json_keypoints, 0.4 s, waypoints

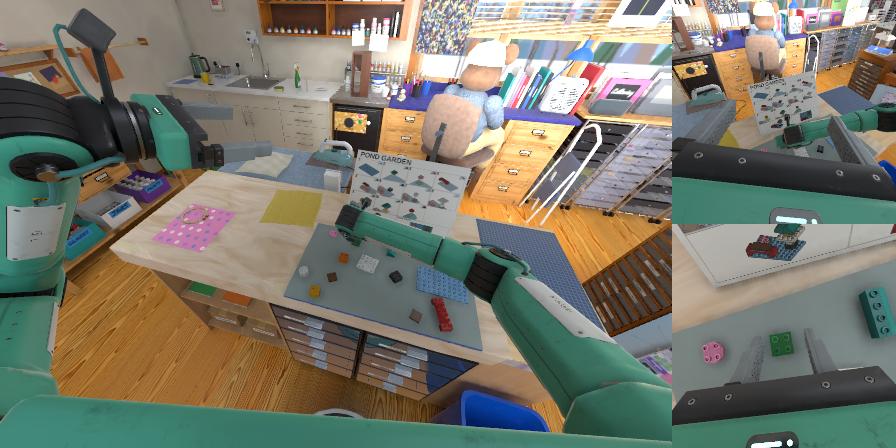R 726 -46 58, 49 -19 -85, -36 -93 1, 48. L 485 172 551, 72 -65 -26, -69 -70 -17, 110. Base. Camera 138 8 696, 71 4 -70, 6 -100 0
{"right": {"points": [667.1, -22.8, 159.6, 737.9, -14.1, 57.3, 713.6, -77.7, 57.8]}, "left": {"points": [398.5, 249.8, 581.9, 440.0, 126.6, 540.5, 529.7, 218.1, 562.0]}, "base": [0.0, 0.0, 0.000]}

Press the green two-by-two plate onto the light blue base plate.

{"right": {"points": [670.6, -17.1, 156.5, 741.7, -8.2, 54.4, 717.3, -71.8, 54.6]}, "left": {"points": [398.2, 248.7, 582.4, 439.6, 125.5, 540.7, 529.4, 216.9, 562.4]}}
